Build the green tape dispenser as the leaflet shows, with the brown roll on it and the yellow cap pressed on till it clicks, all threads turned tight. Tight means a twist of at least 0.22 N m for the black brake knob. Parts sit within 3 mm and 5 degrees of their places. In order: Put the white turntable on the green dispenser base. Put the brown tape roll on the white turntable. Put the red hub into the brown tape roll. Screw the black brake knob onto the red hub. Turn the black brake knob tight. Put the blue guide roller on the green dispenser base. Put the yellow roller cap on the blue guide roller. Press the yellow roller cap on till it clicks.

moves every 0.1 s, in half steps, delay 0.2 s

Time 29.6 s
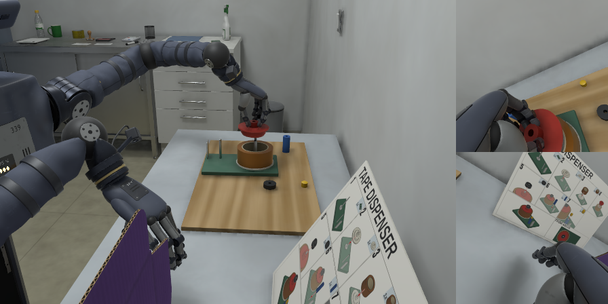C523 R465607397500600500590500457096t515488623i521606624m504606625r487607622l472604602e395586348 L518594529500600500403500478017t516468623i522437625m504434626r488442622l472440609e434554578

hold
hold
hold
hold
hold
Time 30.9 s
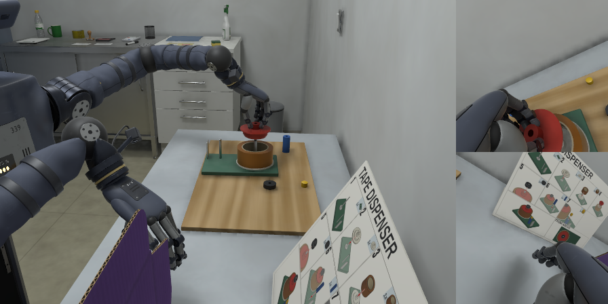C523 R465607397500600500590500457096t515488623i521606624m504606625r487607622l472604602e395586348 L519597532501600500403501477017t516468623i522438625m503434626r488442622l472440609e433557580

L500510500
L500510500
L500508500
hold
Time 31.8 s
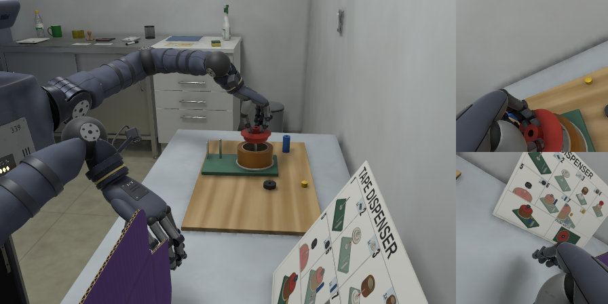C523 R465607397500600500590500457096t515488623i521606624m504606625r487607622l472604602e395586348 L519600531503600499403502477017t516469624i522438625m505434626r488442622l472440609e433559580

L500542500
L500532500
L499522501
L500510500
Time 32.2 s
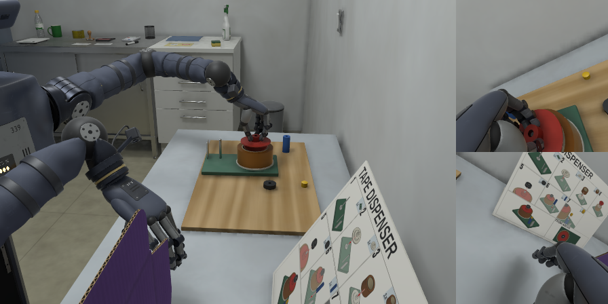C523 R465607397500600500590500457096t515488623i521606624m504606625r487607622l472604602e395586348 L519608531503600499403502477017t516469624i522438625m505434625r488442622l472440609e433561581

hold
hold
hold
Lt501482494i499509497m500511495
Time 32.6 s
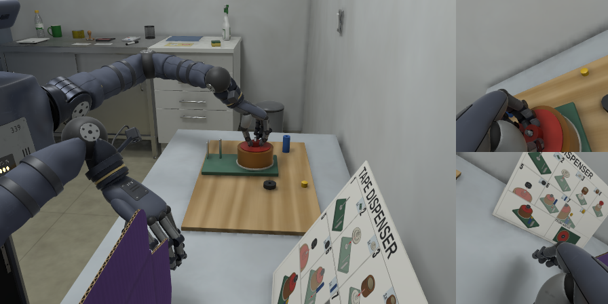C523 R465607397500600500590500457096t515488623i521606624m504606625r487607622l472604602e395586348 L519611531503600499403502477017t516469624i522438625m505434625r488442622l472440609e433562581

Lt500493499i499496501m500504498r500504497l501501500
Lt499511503i500476503m500487502r502516483l504511494
Lt499531502i501464501m501471501r502519464l507521477
Lt498537500i502464498m502466500r501513454l506519462
L499502501t500530498i502478496m502473499r500503466l502509461
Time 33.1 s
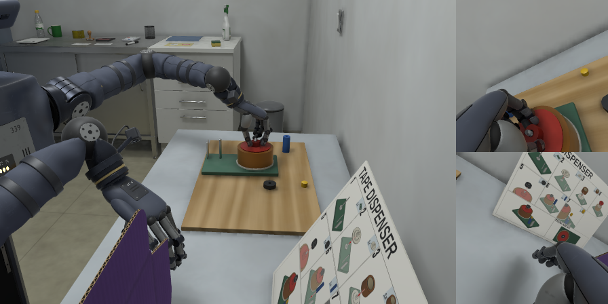C523 R465607397500600500590500457096t515488623i521606624m504606625r487607622l472604602e395586348 L519611531503600499403502477031t515473625i522425628m505429626r490453611l475447606e433562581

Lt501519496i501490497m501484498l500502476
Lr500498494l500499491
Lr500499496l501500498
Ll501500498
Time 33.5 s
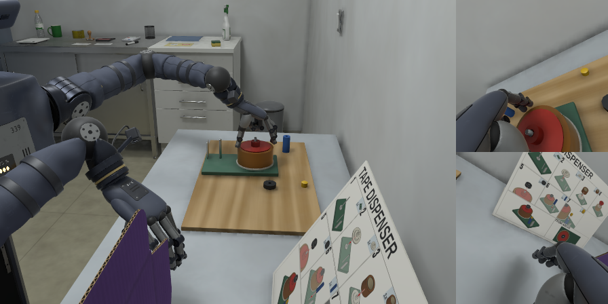C523 R465607397500600500590500457096t515488623i521606624m504606625r487607622l472604602e395586348 L519611532503600499403502477096t515509624i524395624m506395626r489461570l479462564e433562581

Lt500496501i500503501m500502500l500499496
L500486500t500485501i500514501m500511500
L500468497t499483501i500516501m500513500
L506466476500490500500t499486500i500513500m500513500e518462481
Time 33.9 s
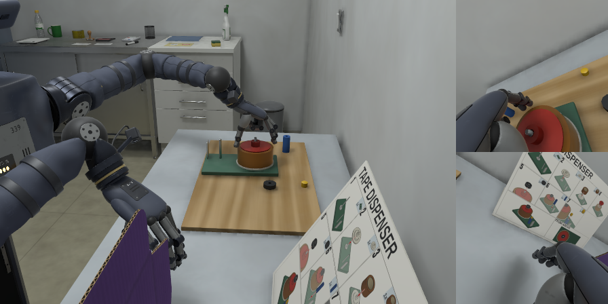C523 R465607397500600500590500457096t515488623i521606624m504606625r487607622l472604602e395586348 L519610532503600499403502477094t516507624i524399625m506397625r490460567l478461560e433562581

L513480451500476500500t500487500i500512500m500513500
L517498437500468503500t500493500i500511500m500512500
L516506440500466503500t500494500i500505500m500512500
L513510448500466500500t500496500i500504500m500505500
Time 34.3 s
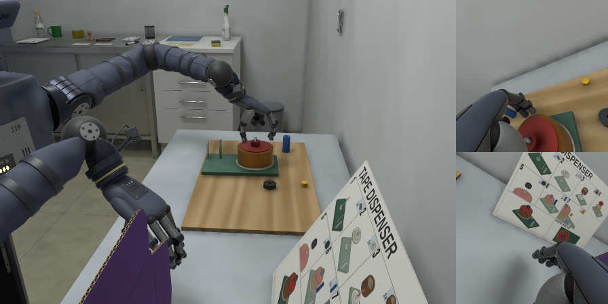C523 R465607397500600500590500457096t515488623i521606624m504606625r487607622l472604602e395586348 L521605525503600499406502466062t515491624i524415625m506412625r490460567l478461559e437554576

L511512453500464500500t500496500m500504500
L511514455499464501500i500503500m500501500r500500499
L511514455500466500500t500501500i500501500
L511518455501466501500t500496500i500503500m500502500
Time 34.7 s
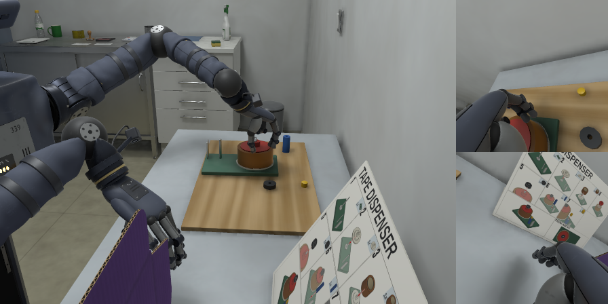C523 R465607397500600500590500457096t515488623i521606624m504606625r487607622l472604602e395586348 L524608514501600499418501443050t515486624i524421625m506420625r490460567l478461559e448541560

L511524458500464503500t500500501i501500500m500501500
L511536458499464501500t500499500i500499500
L510546460500466500500i500499500
L508548469501476501500
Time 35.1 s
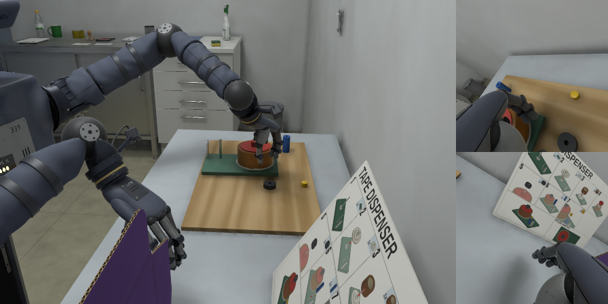C523 R465607397500600500590500457096t515488623i521606624m504606625r487607622l472604602e395586348 L526614503500600500439500421047t515485625i524422625m506422625r490460566l478461559e459538540

L504544483500488500500
L500530494
hold
hold
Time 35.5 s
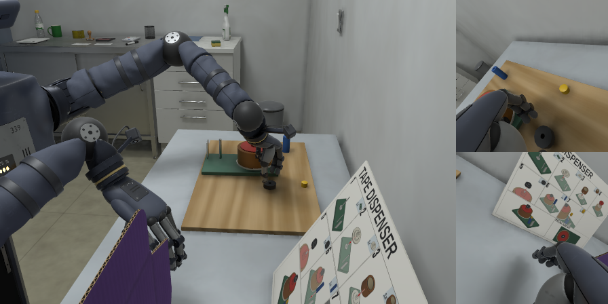C523 R465607397500600500590500457096t515488623i521606624m504606625r487607622l472604602e395586348 L527623499500600500448500414048t515485624i524422625m506422625r490460566l478461559e463542532

hold
L500512500t500499500i500501500m500501500
L501524501
L501530501
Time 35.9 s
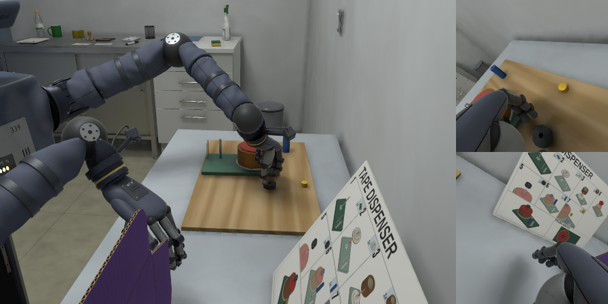C523 R465607397500600500590500457096t515488623i521606624m504606625r487607622l472604602e395586348 L527624499500600500448500414047t515485624i524422625m506422625r490460566l478461559e464543531

L501526499
L500514500
L500504500
hold
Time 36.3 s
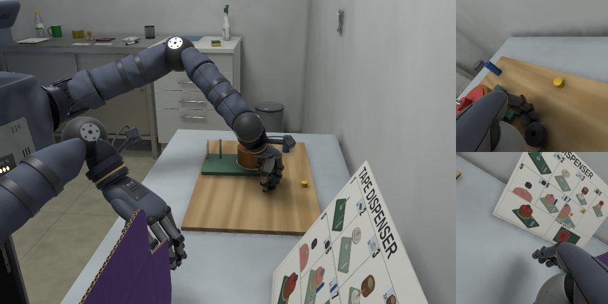C523 R465607397500600500590500457096t515488623i521606624m504606625r487607622l472604602e395586348 L528629499500600500448500414046t515484624i524423625m506423625r490460566l478461559e465545530

hold
Lt500496500i500504500m500504500
Lt500488500i500512500m500512500
hold
Lt500495499i500502499m500502499
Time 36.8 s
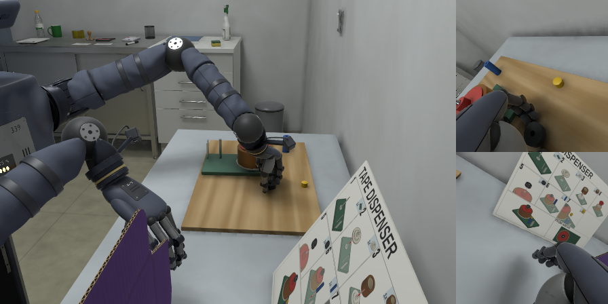C523 R465607397500600500590500457096t515488623i521606624m504606625r487607622l472604602e395586348 L528629499500600500448500414042t515482624i524425625m506425625r490460566l478461559e465545530

Lt501488497i499503499m500504498r500499498l501500498
Lt501481495i499507498m500507497r500500497
L500496500i499509498m500509497l501500497
L499484501t501483496i499510498m500511497r500500497
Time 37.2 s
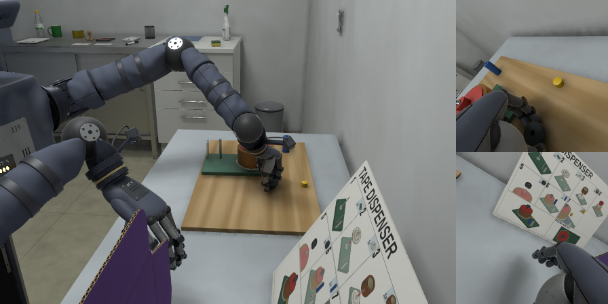C523 R465607397500600500590500457096t515488623i521606624m504606625r487607622l472604602e395586348 L528629499500600500448500414028t515474624i524431625m506430625r490460564l479460558e465545530

L498468504i499511498r500500497l501500498
L496444514t502482495l500500498
L493426528i498509498r500500497l500500498
L487420549
